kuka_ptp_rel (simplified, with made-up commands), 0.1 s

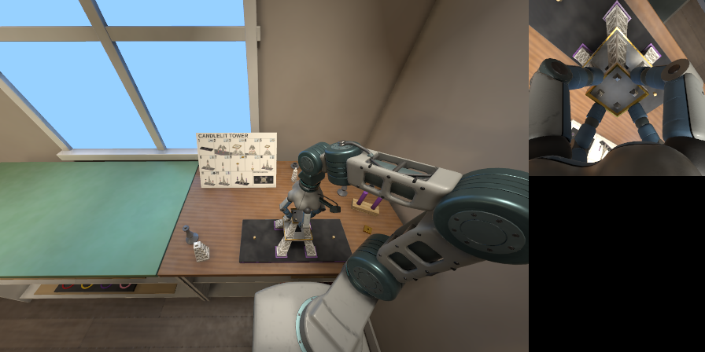R joints 47 -85 -14 128 -1 65 -52, 370 35 205, 0 1 -100, -1 100 1, 53, tips 0 -36 155, 36 0 156, 0 36 157, -35 0 156. Torso joints 579. Base. Head 0 45. Camera 21 163 754, 71 0 -71, 0 -100 0

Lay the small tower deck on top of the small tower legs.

PTP_REL {A1 -0.04, A2 0.03, A3 0.09, A4 -0.02, A5 0.00, A6 -0.06, A7 0.01}
GRIP(37.9)
